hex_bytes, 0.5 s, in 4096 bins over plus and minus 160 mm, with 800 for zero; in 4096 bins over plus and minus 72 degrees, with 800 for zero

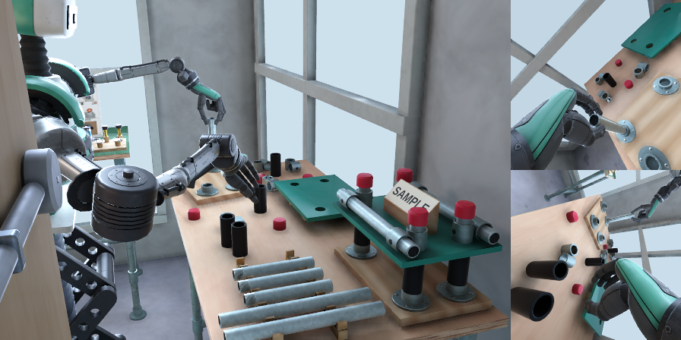R -25 440 1127, 55 81 19, -32 0 95, 35, tips 15 22 124, 21 72 125, 4 72 125, -12 72 122, -27 74 109. L -165 365 1659, -1 100 0, -99 -1 -14, 18, tips 16 -31 124, 24 -63 125, 6 -65 125, -10 -40 61, -21 -39 55. Base. Camera 566, -1 32 95, 100 3 0

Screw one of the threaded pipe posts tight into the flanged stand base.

9162A4861813A08834A298008008008008008008008008008008008008008008007F37FF80C802801E50C9B7EE96388581F74983880574C841803803807800800800800800800
